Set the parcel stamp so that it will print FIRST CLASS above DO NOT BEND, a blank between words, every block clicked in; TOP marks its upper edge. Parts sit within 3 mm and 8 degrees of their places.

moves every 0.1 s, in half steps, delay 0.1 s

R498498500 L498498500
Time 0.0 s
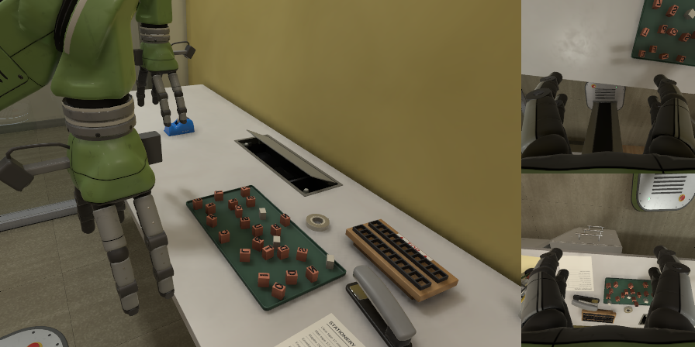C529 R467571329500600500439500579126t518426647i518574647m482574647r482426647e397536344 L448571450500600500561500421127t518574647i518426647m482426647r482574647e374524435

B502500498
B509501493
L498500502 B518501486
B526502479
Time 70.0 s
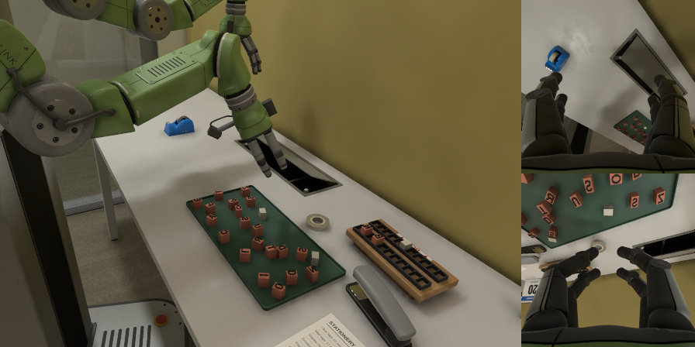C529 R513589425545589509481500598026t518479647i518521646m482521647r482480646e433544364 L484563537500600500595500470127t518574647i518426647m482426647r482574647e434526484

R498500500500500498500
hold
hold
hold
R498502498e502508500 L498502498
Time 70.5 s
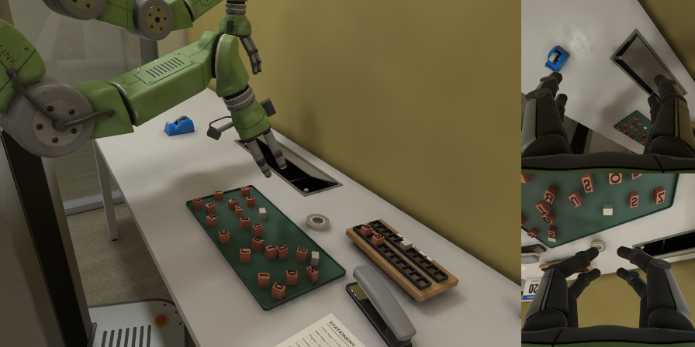C529 R513589425546589509481500598026t518479647i518521646m482521647r482480646e433544363 L484563537500600500595500470127t518574647i518426647m482426647r482574647e434526484

R498514498e502518500 L498514498
R498530498e502534500 L498530498e500530500
R498544498e502548500 L500544500e500544500
R498554498e500554500 L498554500e500554500
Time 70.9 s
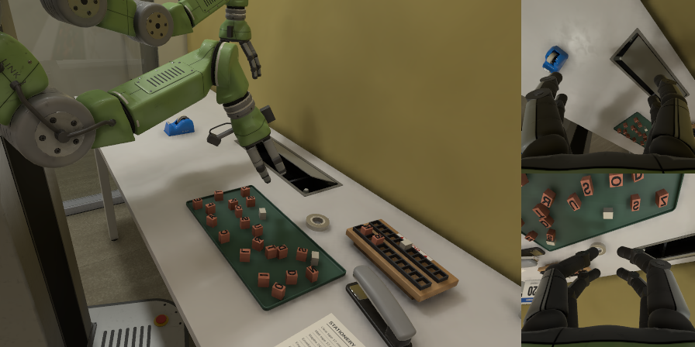C529 R513594425546589509481500598026t518479647i518521646m482521647r482480646e433548364 L484568537500600500595500470127t518574647i518426647m482426647r482574647e434529484

R498560500e500552500 L498558500e500558500
R498554500e500548500 L498554498e500554500
R498548498e500546500 L498546498e500548500
R498540498e500546500 L498540498e500544500
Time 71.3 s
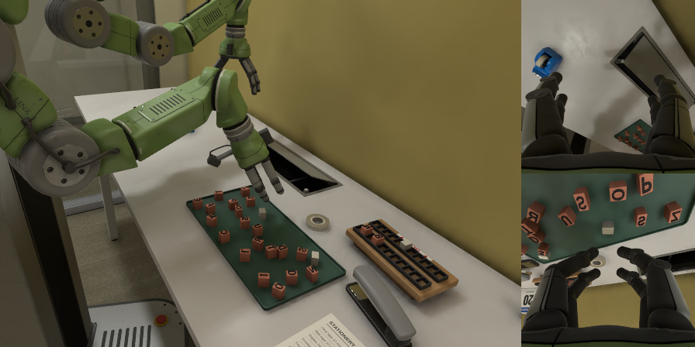C529 R513606425546589509481500598026t518479647i518521646m482521647r482480646e433559363 L484580537500600500595500469127t518574647i518426647m482426647r482574647e434541484

R498532498e502544502 L498532498e500536500
R498516498e502528502 L498516498e502520500
hold
hold
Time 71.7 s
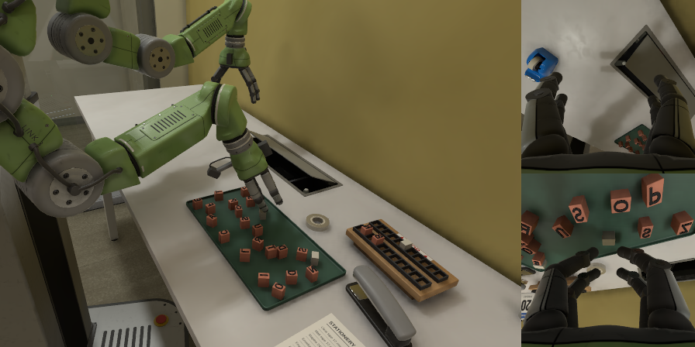C529 R513612425546589509481500598026t518479647i518521646m482521647r482480646e433568363 L484586537500600500595500470127t518574647i518426647m482426647r482574647e434549484

hold
hold
R500514500500504500500
R502528502500506500500
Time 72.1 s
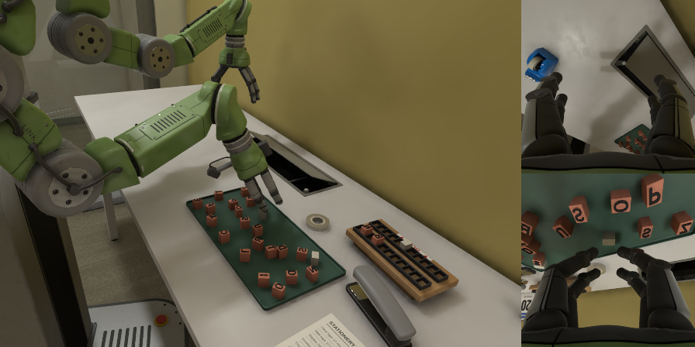C529 R513612425546589509481500598026t518479647i518521646m482521647r482480646e433568363 L484586537500600500595500470127t518574647i518426647m482426647r482574647e434548484

R500530502
R498522500500502500500t500503500i500497500m500497500r500502500
R498512500t500505500i500495500m500495500r500504500
R498504498t500505500
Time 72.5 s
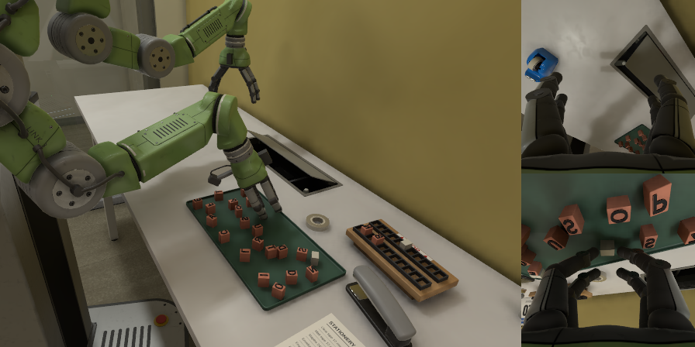C529 R513618426546589507484500599023t518481647i518520647m482520647r482480646e433569364 L484586537500600500595500470127t518574647i518426647m482426647r482574647e434549484

Rt500504500i500495500m500495500r500504500
R498500498t500501499i500498499m500499499r500501500
Rt500504498i500493497m500495498r500504498
Rt500507497i500489496m500492497r500508497
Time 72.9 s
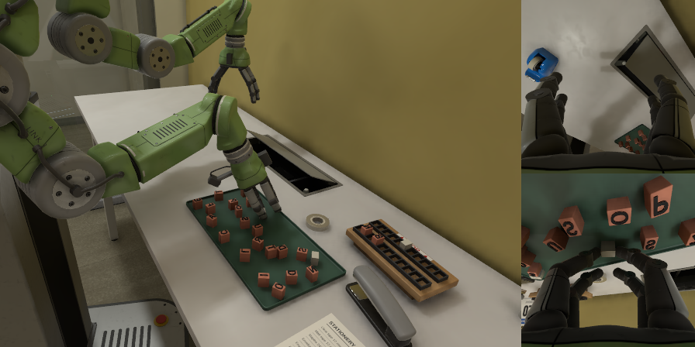C529 R513618426546589507484500599018t518484647i518517647m482515646r482484646e433569364 L484586537500600500595500470127t518574647i518426647m482426647r482574647e434549484

Ri500490496
R498492498i500491497
R498482498t500507498
R498470500
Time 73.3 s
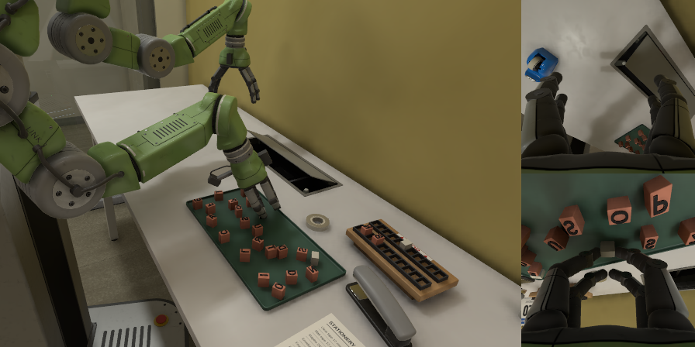C529 R513617426546589507484500599016t518484646i518516646m482508644r482491643e433569364 L484586537500600500595500470127t518574647i518426647m482426647r482574647e434549484

R500462498
R509450493500506500500
R524440483500516500500
R546446469500530500500
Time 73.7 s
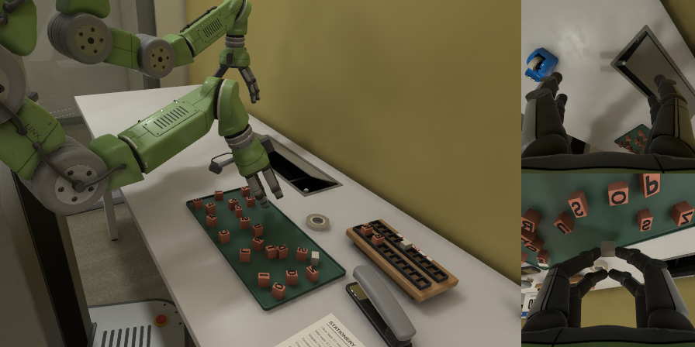C529 R515608425546589506487500599016t518484646i518516646m482507644r482492643e434567365 L484586537500600500595500470127t518574647i518426647m482426647r482574647e434549484

R568462454500542500500
R592478441500556500500
R607488431500568500500
R614494425500574500500
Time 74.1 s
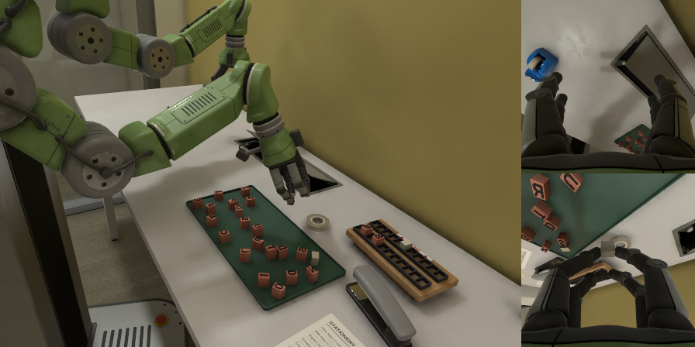C529 R531601414545589491521500598016t518485646i518516646m482507644r482492643e442565372 L484586537500600500595500470127t518574647i518426647m482426647r482574647e434549484

R614498425498574498500
R612500425498572498500
R610502427500570498500
R597506435500562498500
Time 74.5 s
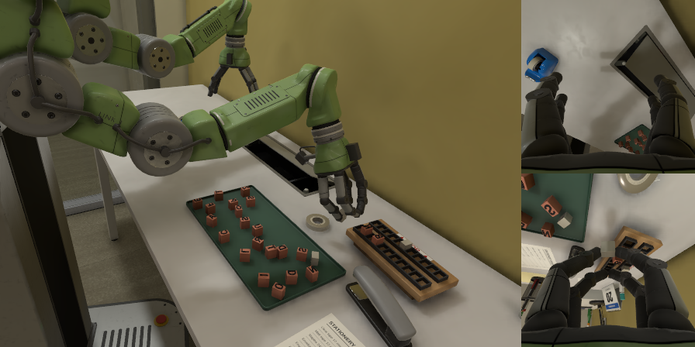C529 R555601399533589469568500574016t518485646i518516646m482507644r482492643e463560382 L484586537500600500595500470127t518574647i518426647m482426647r482574647e434549484

R579508447498552498500
R553506464498536498500
R529502479500520498500
R511502489500510498500
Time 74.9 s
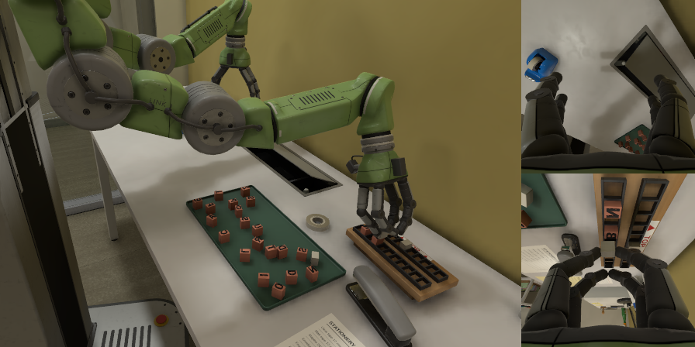C529 R570603389521589459588501547016t518485646i518516646m482507644r482492643e484551386 L485586537500600500595500470127t518574647i518426647m482426647r482574647e434549484

R502504496
hold
hold
hold
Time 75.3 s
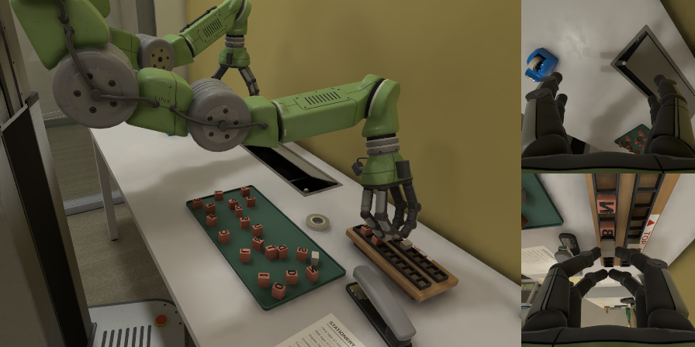C529 R571603388521589458589500545016t518485646i518516646m482507644r482492643e486549387 L484586537500600500595500470127t518574647i518426647m482426647r482574647e434549484

hold
R498508498t500510496i500487495m500495498r500504498
R498518498t500519491i500474488m500483491r500517492
R498520498t500528484i500461476m500471480r500529481
R498518500t500529483i500459474m500471479r500529480
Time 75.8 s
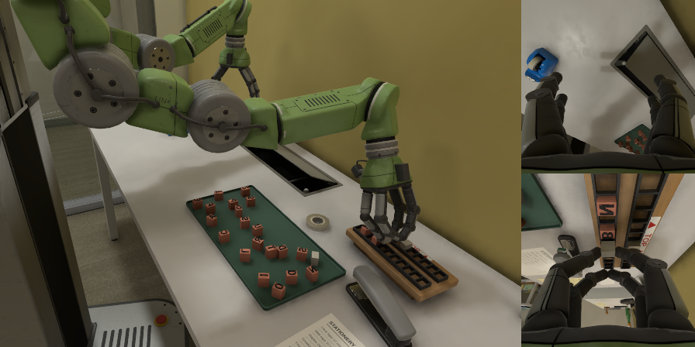C529 R571605388521589458589500545015t518485646i518516646m482505643r482493642e486550387 L484586537500600500595500470127t518574647i518426647m482426647r482574647e434549484

R498514500t500530483i500458474m500470480r500529481
R498512500m500471480
R498508498
R498508498
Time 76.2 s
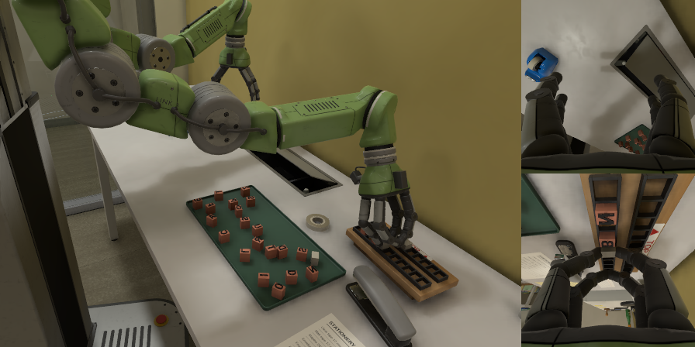C529 R571609388521588458589500545013t518486646i518515646m482504642r482495642e486551387 L484586537500600500595500470127t518574647i518426647m482426647r482574647e434549484

R498508498502502500500
hold
R500500500500500500500
hold
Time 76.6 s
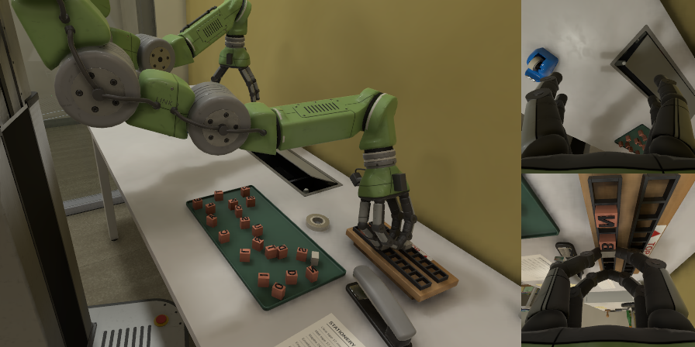C529 R571610388520589459590500544013t518486646i518515646m482504642r482495642e486551387 L484586537500600500595500470127t518574647i518426647m482426647r482574647e434549484

Rt500523488i500467482m500477486r500523486
Rt500508497i500488496m500492496r500508496
R500498498t500499500i500499500m500501500r500500501
Rt500499500i500501500r500499500
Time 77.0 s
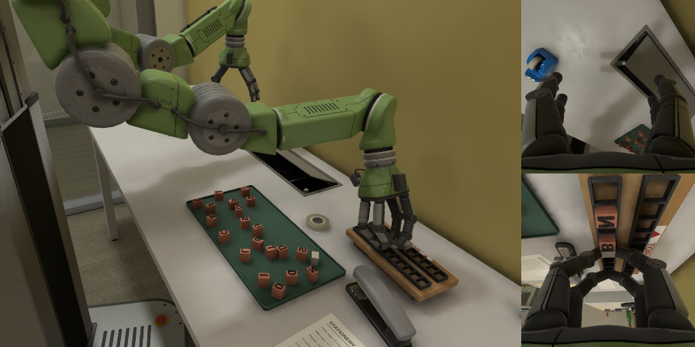C529 R571610388520589458590500544014t518486646i518516646m482505642r482495642e486551387 L484586537500600500595500470127t518574647i518426647m482426647r482574647e434549484

R498498498t500499500i500501500m500501500r500499500
Rt500499499i500502499m500501499r500498499
R498496500t500497500i500503500m500503500r500497500
Ri500503500m500502500
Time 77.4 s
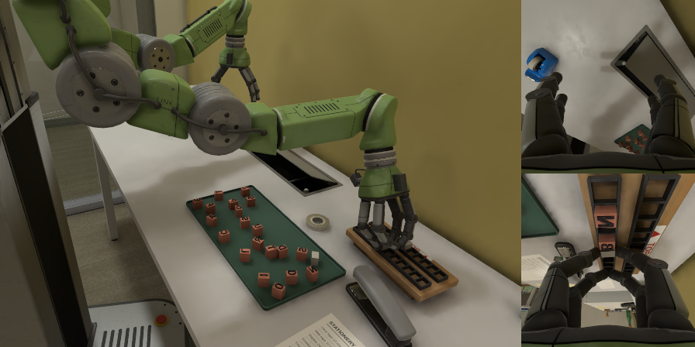C529 R571610388520589458590500544019t518483646i518518647m482507643r482492643e486551387 L484586537500600500595500470127t518574647i518426647m482426647r482574647e434549484

R498494500t500498500i500502500m500505501r500495501
R498490498t500499500m500508502r500493502
R498484498t500502501i500497500m500505504r500495504
R498480498t500503500i500496500m500502503r500498503
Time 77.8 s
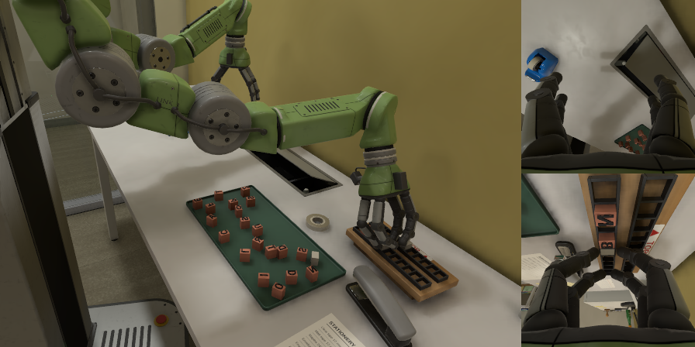C529 R571609388520589458590500544024t518480646i518520646m482512643r482487643e486551387 L484586537500600500595500470127t518574647i518426647m482426647r482574647e434549484

R496482500t500504500i500496500r500501502
Rt500505500i500496500m500496500r500504500
Ri500496500m500496500r500505500
Rt500504500i500496500m500496500r500505500
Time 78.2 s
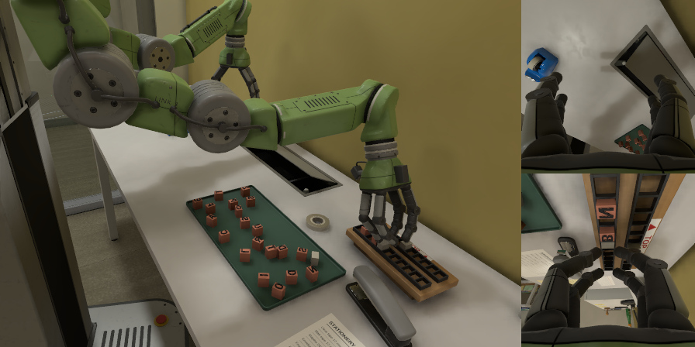C529 R571606388521589459590500544016t518485646i518516646m482514646r482486646e486550387 L484586537500600500595500470127t518574647i518426647m482426647r482574647e434549484

Rt500505500i500496500m500496500r500504500
Ri500496500m500496500r500505500
Rt500504500i500496500m500496500r500505500
Rt500505500i500495500m500495500r500505500
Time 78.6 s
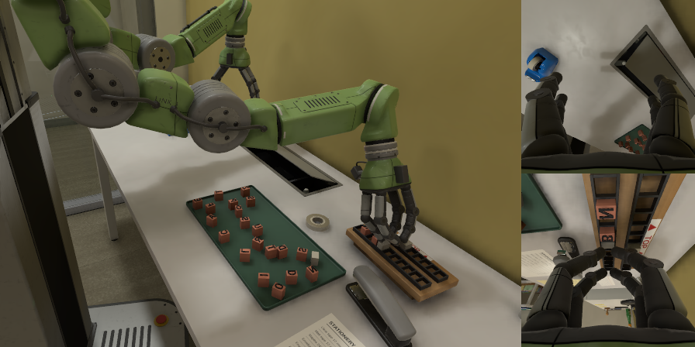C529 R571606388520589458590500544005t518490646i518512646m482509646r482491646e486550387 L484586537500600500595500470127t518574647i518426647m482426647r482574647e434549484

R500500498i500495500
R500502498t500503500i500495500
R497510496t500504498i500494498m500493497r500508497
R495518495t500513493i500481490m500479489r500521489
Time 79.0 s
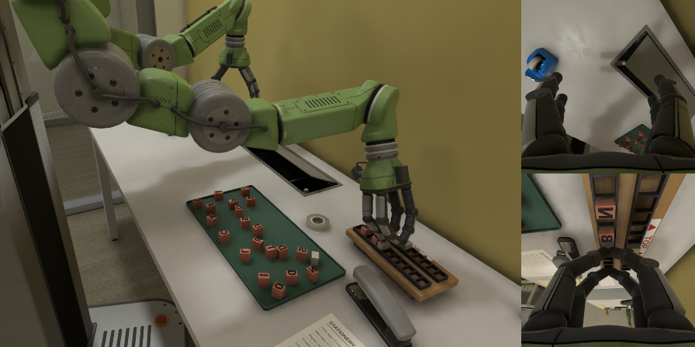C529 R571606388520589458590500544000t518494647i518508647m482507647r482494647e486550387 L484586537500600500595500470127t518574647i518426647m482426647r482574647e434549484

R492524497t500508496i500489494m500487494r500514494
R489530495t500517491i500476487m500474485r500526485
R489532495t501526483i500464474m500462472r500538471
R491526495t501528481i500460471m500459468r500541467
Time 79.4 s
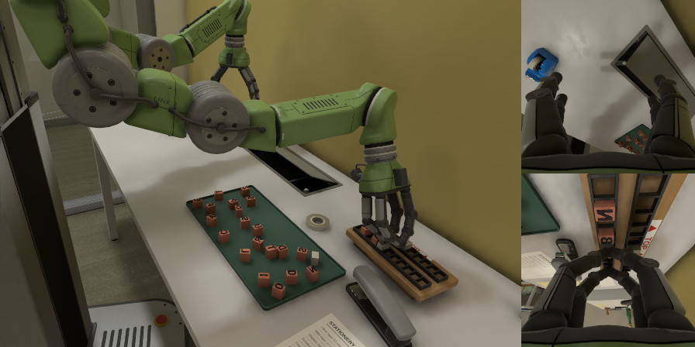C529 R571607388522588459590498544000t518496645i518507646m482506647r482495647e486551387 L484586537500600500595500470127t518574647i518426647m482426647r482574647e434549484

R496506498
R502484500r500540468
R502480500t500526482
R500482500
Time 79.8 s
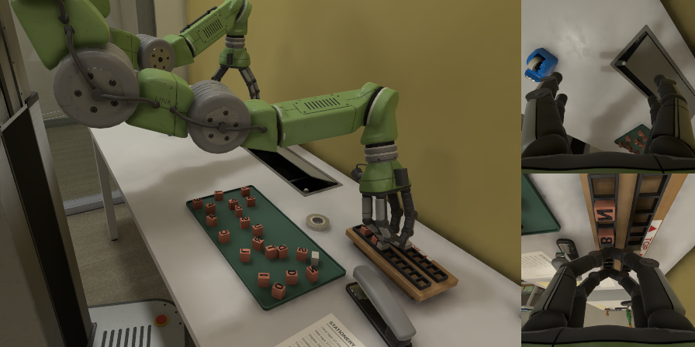C529 R571607388520589459590500544000t518497645i518506645m482505646r482496646e486550387 L485586537500600500595500469127t518574647i518426647m482426647r482574647e434549484

hold
hold
R486500498500492500500i500461472r500540469
R472500501498482500500t500517489i500471482m500470480r500529480
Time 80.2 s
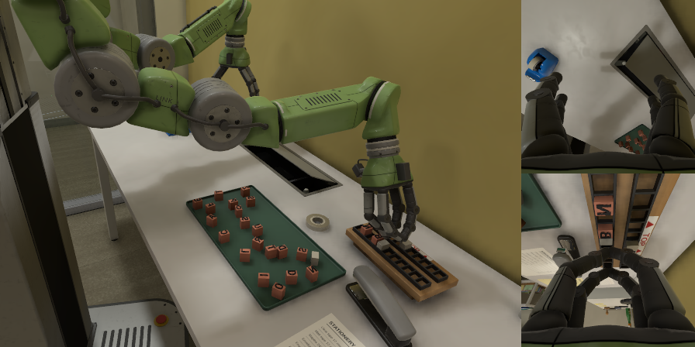C529 R571604388521589459590500544000t518497645i518506645m482505646r482496646e486549387 L484586537500600500595500470127t518574647i518426647m482426647r482574647e434548484

R443500501496468498500t500499498i500493495m500493494r500506494
R419498502497452496500t500486501i500510501m500511500r500488500e391560468
R391498501495438495500t500485502i500513502m500514501r500486501e359564452
R379500499493430495500e344552442
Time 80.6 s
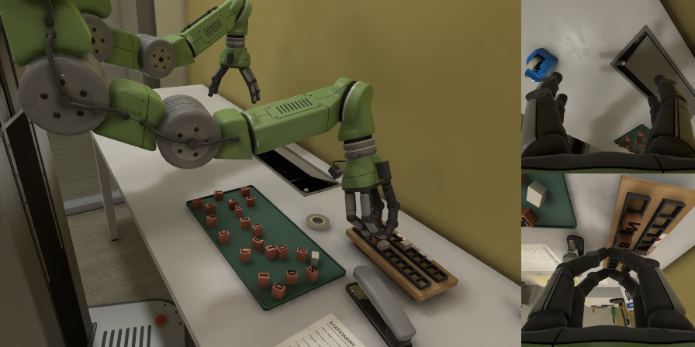C529 R561604389531588463577499564000t518492645i518507644m482507645r482493645e471558382 L485586537500600500595500469127t518574647i518426647m482426647r482574647e434549484

R385512500495434495500t500495501i500507501m500507501r500493501e348536439
R401524500497442496500e370524442
R429530501497458496500
R456532501498474498500t500501500i500499500m500499500r500501500
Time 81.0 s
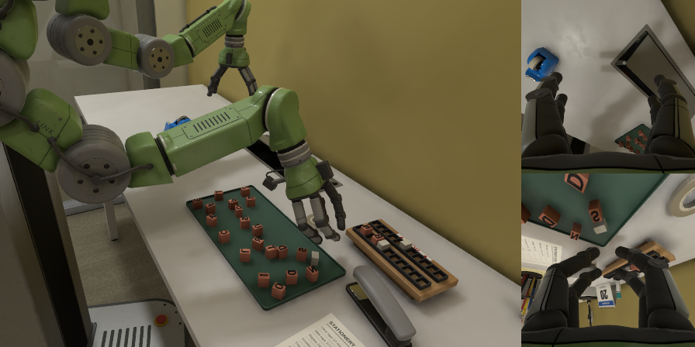C529 R538606390549585479540500592022t518481647i518519647m482519647r482482647e440566370 L484586537500600500595500470127t518574647i518426647m482426647r482574647e434549484

R480522500500488498500i500499500r500501500
R492508499500496500500
hold
R498498498500500500500
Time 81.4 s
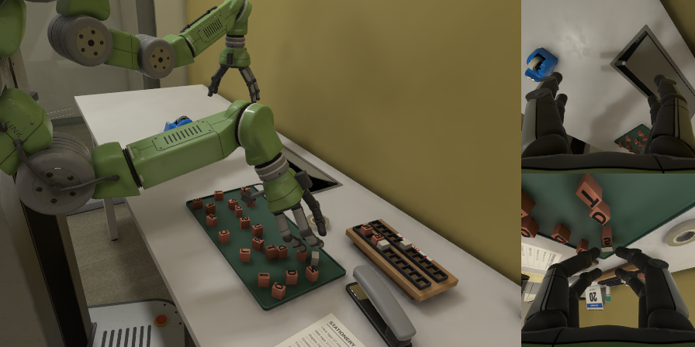C529 R533611390552584485528500596020t518482647i518518647m482518647r482482647e431567365 L485586537500600500595500469127t518574647i518426647m482426647r482574647e435549484

R498500498
hold
hold
hold
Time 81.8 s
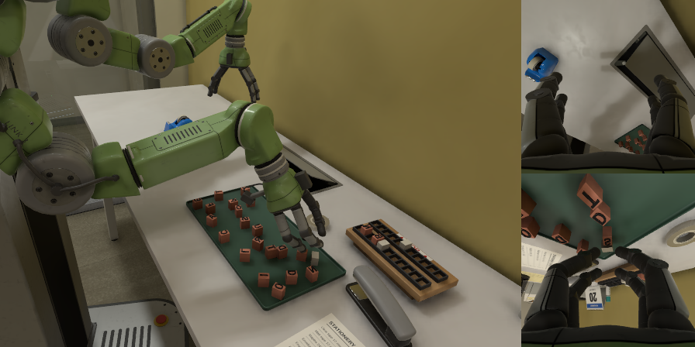C529 R533611390552584485528500596020t518482647i518518647m482518647r482482647e431567365 L484586537500600500595500470127t518574647i518426647m482426647r482574647e435549484

R500512498503500508500
R502526498506500517500
R502528498504500515500
R500522498t500503500i500497500m500497500r500503500
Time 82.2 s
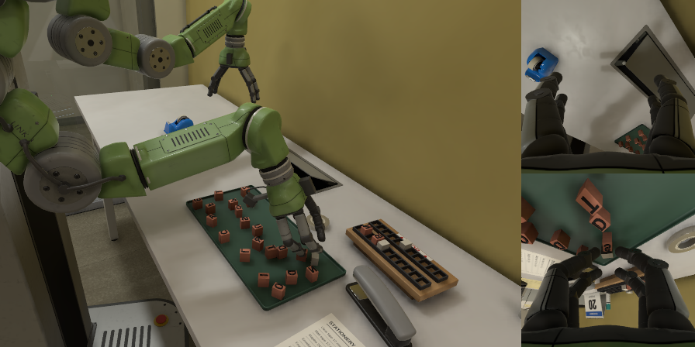C529 R533615390546588487528500596020t518482647i518518647m482518647r482482647e434567367 L484586537500600500595500470127t518574647i518426647m482426647r482574647e435549484

R496514498502500502500t500505500i500495500m500495500r500505500
Rt500505500i500495500m500495500r500506500
Rt500502500i500498500m500498500r500502500
Rt500504499i500494498m500494498r500506498
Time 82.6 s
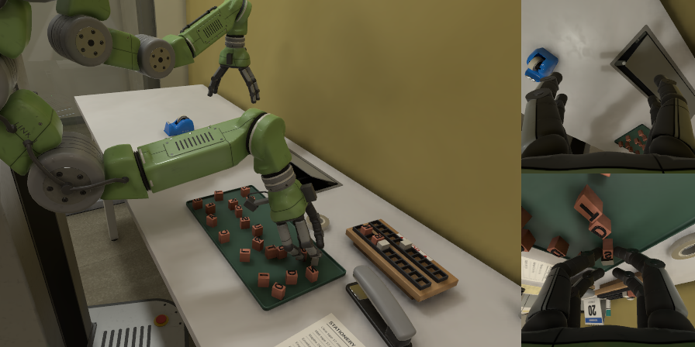C529 R533617390544589487528500596012t518486647i518514647m482513647r482487647e435568367 L484586537500600500595500470127t518574647i518426647m482426647r482574647e435549484

Rt500507497i500489496m500490496r500510496
Rr500509496
Rt500508497i500489496m500493497r500507497
R498492498
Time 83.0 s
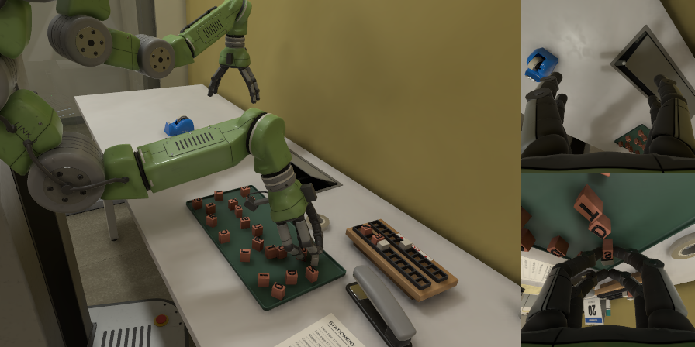C529 R533617390544589487528500596010t518487646i518513646m482507644r482494644e435568367 L484586537500600500595500470127t518574647i518426647m482426647r482574647e435549484

R498482498
R498472498
R500462500
R510450503
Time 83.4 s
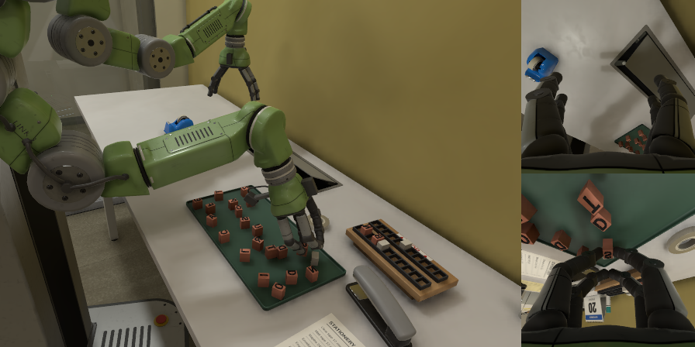C529 R533613390544589487528500596010t518488647i518513646m482507644r482494644e435567367 L484586537500600500595500470127t518574647i518426647m482426647r482574647e435549484

R521444507500498500500
R540452515500492500500
R564464524500486500500
R587478533498474500500
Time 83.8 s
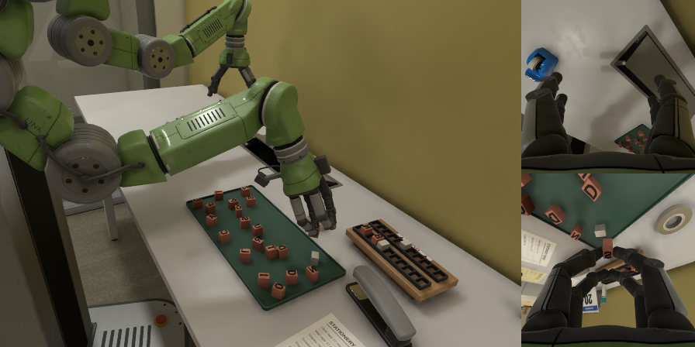C529 R539603392545589489524500597010t518488647i518513646m482507644r482494644e440565370 L484586537500600500595500470127t518574647i518426647m482426647r482574647e435549484

R606488541500462500500
R613496544500446500500
R609498544500436498500
R594502536502438498500
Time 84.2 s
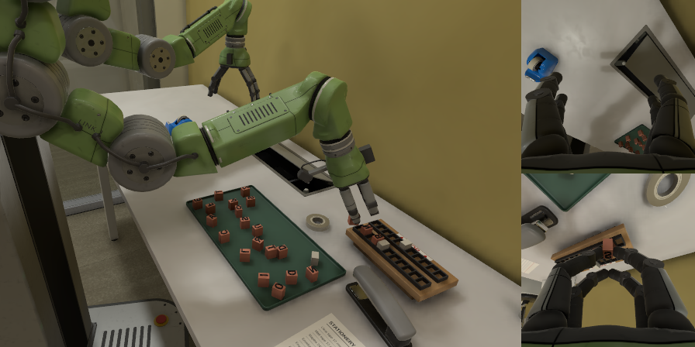C529 R562601402545589503493501600010t518488647i518513646m482507644r482494644e459563376 L485586537500600500595500469127t518574647i518426647m482426647r482574647e435549484

R573506529502444498500
R548504520500460498500
R527502511500474498500
R510502503502486498500
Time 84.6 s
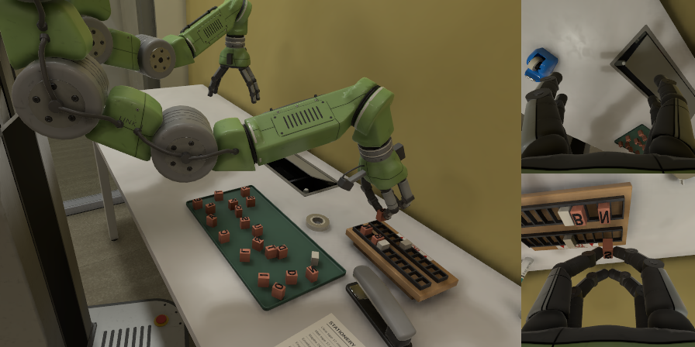C529 R576602409542589518459500591010t518488647i518513646m482507644r482494644e475559378 L485586537500600500595500470127t518574647i518426647m482426647r482574647e434549484

R502504500
hold
R498500500500500500500
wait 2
R498508500t500510496i500486494m500492497r500508497
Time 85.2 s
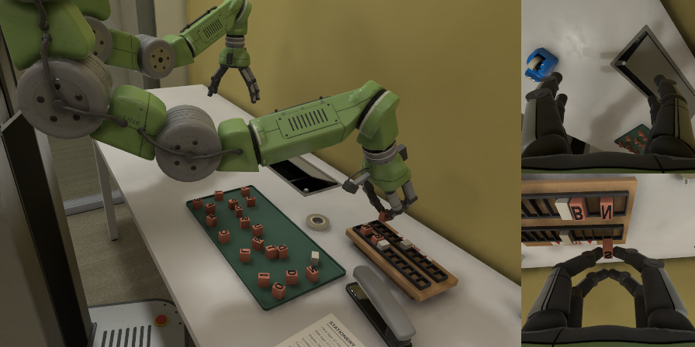C529 R577603409541589521455500589010t518488647i518513646m482507644r482494644e477558378 L484586537500600500595500470127t518574647i518426647m482426647r482574647e434549484

R498518498t500519491i500473486m500480489r500520489
R498522498t501529483i500461474m500468478r500532478
R498518498t501530482i500459472m500467476r500533476
R498514500i500459472m500467476r500533476
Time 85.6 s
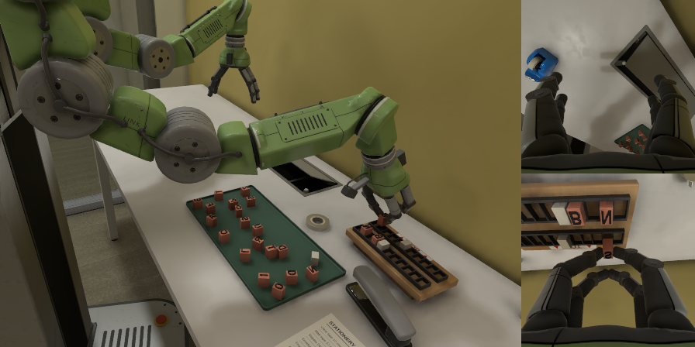C529 R577606409541589521455500590008t518489646i518512646m482505644r482495644e476559378 L484586537500600500595500470127t518574647i518426647m482426647r482574647e434549484

R498510500t500529482m500467476r500533476
R498508500
R498508498
R498508500
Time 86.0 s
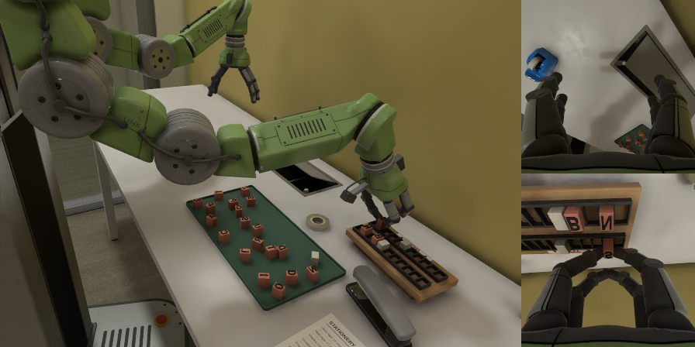C529 R577608409541589521455500589007t519489646i518512646m482505643r482495643e476560378 L484586537500600500595500470127t518574647i518426647m482426647r482574647e434549484

hold
hold
hold
hold
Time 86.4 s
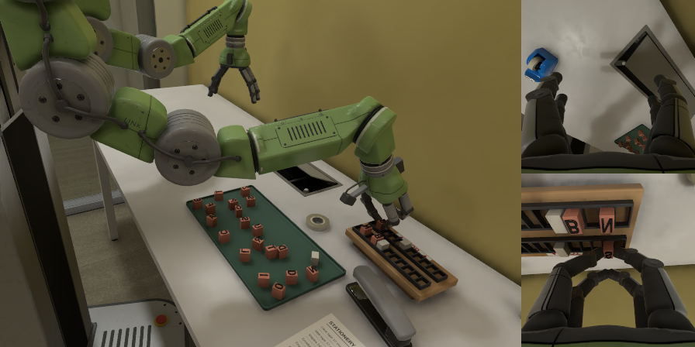C529 R577609409541589521455500589007t519489646i518512646m482505643r482495643e476560378 L485586537500600500595500469127t518574647i518426647m482426647r482574647e434549484

hold
R498498498
R498498498
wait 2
Rt500515493i500476489m500482490r500518490
R498496500t499500500i500499500m500499500r500501500
Rt500499500i500501500m500501500r500499500
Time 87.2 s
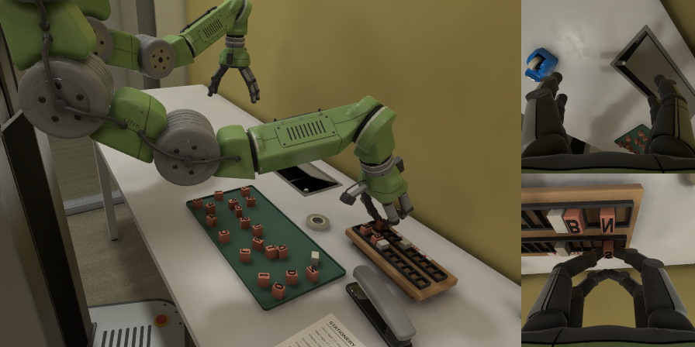C529 R577609409541589521455500590008t519489646i518513646m482505643r482495644e476560378 L484586537500600500595500470127t518574647i518426647m482426647r482574647e434549484

R498498498t500499500i500501500m500501500r500499500
Rt500499499i500501499m500501499r500499499
Rt500498499i500502499m500502499r500498499
R498496500t500495500i500504500m500507501r500493501
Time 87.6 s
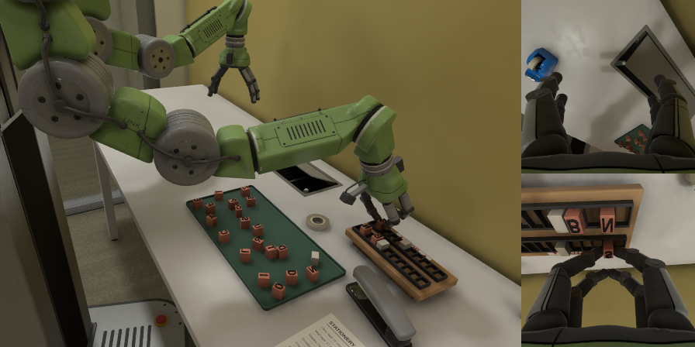C529 R577609409541589521455500590013t518486646i518515647m482507644r482493644e476560378 L484586537500600500595500470127t518574647i518426647m482426647r482574647e434549484

R498494500m500508502r500492502
R498490500t500498500i500501500m500507502r500492502
R498484500t500502500i500497500m500501502r500499502
R498480498t500504500i500495500m500498501r500502501
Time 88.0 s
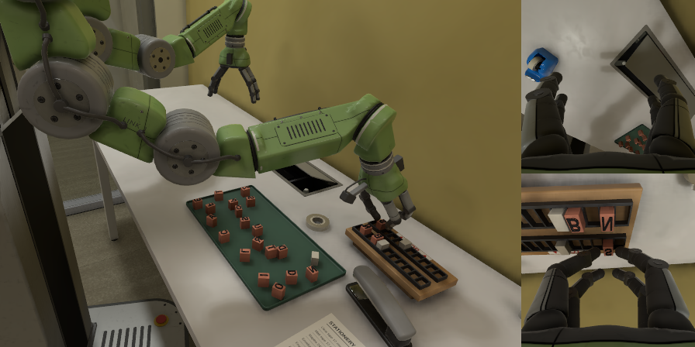C529 R577608409541589521455500589020t518482646i518518646m482515645r482486645e476560378 L484586537500600500595500470127t518574647i518426647m482426647r482574647e434549484

R498480498m500497501
Rt500504500i500495500m500495500r500505500
Rt500504500i500495500m500495500r500505500
Rt500504500i500495500m500495500r500505500
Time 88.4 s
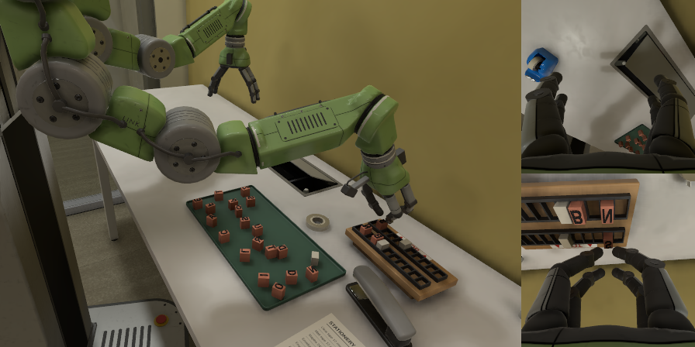C529 R577604409541589521455500590011t518486646i518513647m482512647r482488646e476559378 L484586537500600500595500470127t518574647i518426647m482426647r482574647e434549484

Rt500504500i500495500m500495500r500505500
Rt500504500i500495500m500495500r500505500
Rt500504501i500495500
Rt500504501
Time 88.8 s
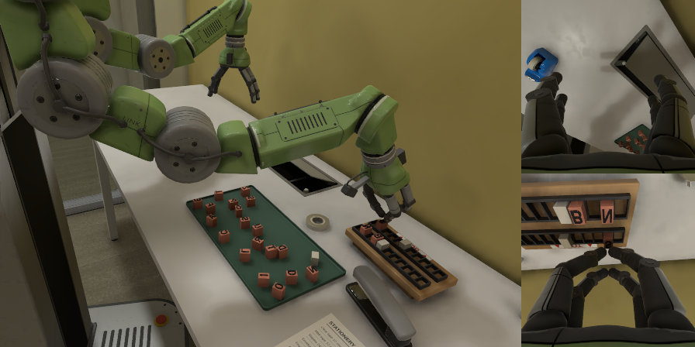C529 R577605409541589521455500590000t518492646i518508647m482507647r482493647e476559378 L484586537500600500595500470127t518574647i518426647m482426647r482574647e434549484

R498500500t500503499i500494498m500493497r500507497
R498502502t500506496i500489495m500489495r500511495
R496510500t500504498i500493497m500493497r500507497
R494518497i500493497m500493497r500507497
